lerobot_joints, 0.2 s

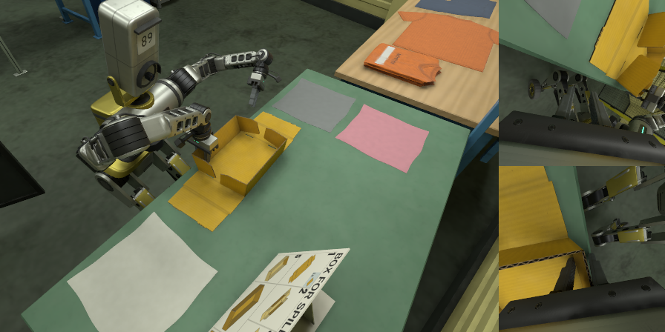R joints 133 9 -110 118 -52 64 9, 271 11 841, -4 0 -100, -99 14 4, 26. L joints 140 112 -121 106 -56 102 -164, 282 396 839, 8 -71 -70, 8 -70 71, 29. Torso joints 219. Base. Camera 729 -552 1622, -28 59 -76, 89 45 2
{"right_j1.pos": 132.5, "right_j2.pos": 9.2, "right_j3.pos": -110.2, "right_j4.pos": 117.8, "right_j5.pos": -52.0, "right_j6.pos": 63.6, "right_j7.pos": 9.1, "right_grip.pos": 24, "left_j1.pos": 139.6, "left_j2.pos": 112.4, "left_j3.pos": -120.8, "left_j4.pos": 105.7, "left_j5.pos": -56.0, "left_j6.pos": 101.9, "left_j7.pos": -163.8, "left_grip.pos": 26, "t1.pos": 218.5, "forward.pos": 0.0, "left.pos": 0.0, "turn_left.pos": 0.0}

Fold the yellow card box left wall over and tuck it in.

{"right_j1.pos": 132.5, "right_j2.pos": 9.1, "right_j3.pos": -110.2, "right_j4.pos": 118.3, "right_j5.pos": -52.0, "right_j6.pos": 63.2, "right_j7.pos": 9.5, "right_grip.pos": 23, "left_j1.pos": 139.5, "left_j2.pos": 112.5, "left_j3.pos": -120.8, "left_j4.pos": 105.7, "left_j5.pos": -56.1, "left_j6.pos": 101.9, "left_j7.pos": -163.8, "left_grip.pos": 26, "t1.pos": 218.5, "forward.pos": 0.0, "left.pos": 0.0, "turn_left.pos": 0.0}
